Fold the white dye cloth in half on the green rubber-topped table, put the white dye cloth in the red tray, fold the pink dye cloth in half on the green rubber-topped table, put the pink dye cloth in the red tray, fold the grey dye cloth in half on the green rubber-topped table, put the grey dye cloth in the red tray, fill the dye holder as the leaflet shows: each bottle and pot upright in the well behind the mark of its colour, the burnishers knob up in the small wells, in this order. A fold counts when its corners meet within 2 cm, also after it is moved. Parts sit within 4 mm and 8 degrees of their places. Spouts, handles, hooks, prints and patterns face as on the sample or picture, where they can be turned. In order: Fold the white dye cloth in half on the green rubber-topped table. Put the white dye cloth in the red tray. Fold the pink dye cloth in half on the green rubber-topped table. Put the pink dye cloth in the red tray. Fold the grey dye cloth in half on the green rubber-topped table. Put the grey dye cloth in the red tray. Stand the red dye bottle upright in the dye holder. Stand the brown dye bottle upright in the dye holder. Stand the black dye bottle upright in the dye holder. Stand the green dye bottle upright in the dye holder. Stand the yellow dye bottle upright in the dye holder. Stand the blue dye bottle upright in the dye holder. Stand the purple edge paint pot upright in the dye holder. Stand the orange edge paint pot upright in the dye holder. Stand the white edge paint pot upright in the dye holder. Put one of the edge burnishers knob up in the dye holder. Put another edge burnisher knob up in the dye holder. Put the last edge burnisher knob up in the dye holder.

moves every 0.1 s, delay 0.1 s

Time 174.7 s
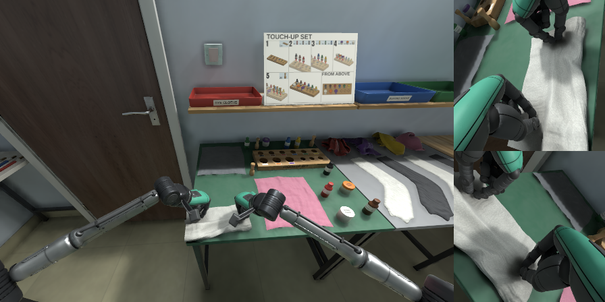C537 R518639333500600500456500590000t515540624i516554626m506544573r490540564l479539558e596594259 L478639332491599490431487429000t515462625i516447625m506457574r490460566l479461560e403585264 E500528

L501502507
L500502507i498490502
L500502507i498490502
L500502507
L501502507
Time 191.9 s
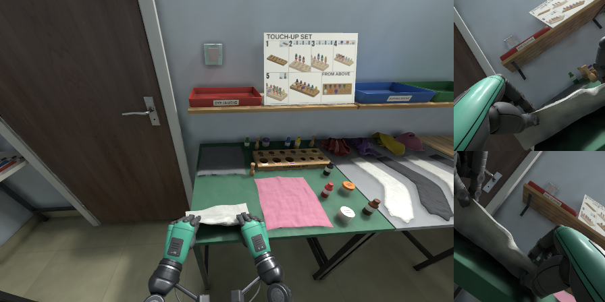C537 R515635324474557578481418554000t515537623i516556624m506544573r490540565l479539559e586607212 L478626319516558580489582443000t516459626i518445627m506455563r490457556l478459551e408600208 E500528

Ri501492497m500500497r500500497l501501497
Rm500500497r500500497
R500500499t501510497i501492497m500500497l500500498
Ri501491497m500500497r500500497l500500498
Rt501510497m500500497l500500498
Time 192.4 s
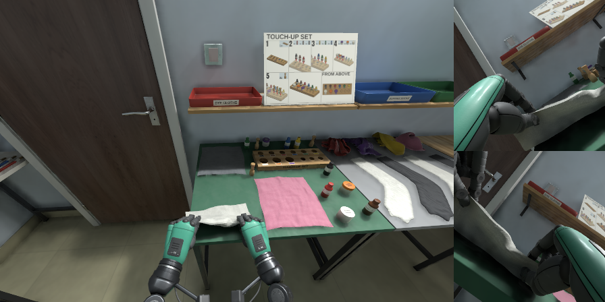C537 R515635324474557578481418554000t516539622i517554623m507544568r490540560l479540554e586607212 L478626319516558580489582443000t516459626i518445627m506455563r490457556l478459551e408600208 E500528

R500500500t501511496i502490496m500500497r500501497l500501498
Ri502489496m500500497l500501498
Rm500500497
Rm500501498r500501499
Rt501512496l500501499
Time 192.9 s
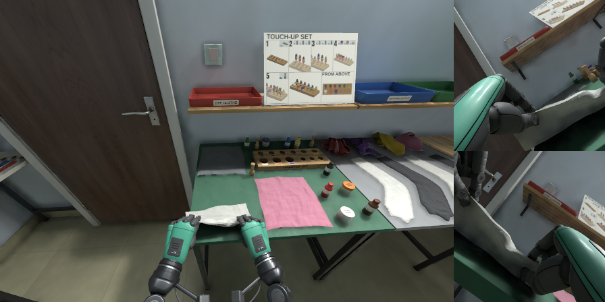C537 R515635324474557578481418554000t516539623i517553624m507545563r490542557l478542551e586607212 L478626319516558580489582443000t516459626i518445627m506455563r490457556l478459551e408600208 E500528

Rm500501499r499501499
Rr499501499
Rt501513496
Ri502488496r500501499
R500499500i502488495
R500496500t501513495
R500494500t501514495i502487495e495501494 L500499501
R500492500
R500491499 L499499501
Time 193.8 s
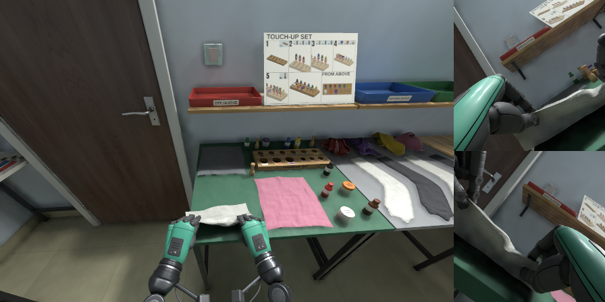C537 R515633324474557578481418554000t516539623i517553624m507545563r490543556l478542551e585607210 L478626319516558580489582443000t516459626i518445627m506455563r490457556l478459551e408600208 E500528

R500489500500500501500 L499498501
R500489500i502487494
R500489500t501515494 L500498501
R501490499
R501490499 L500499501e504501498
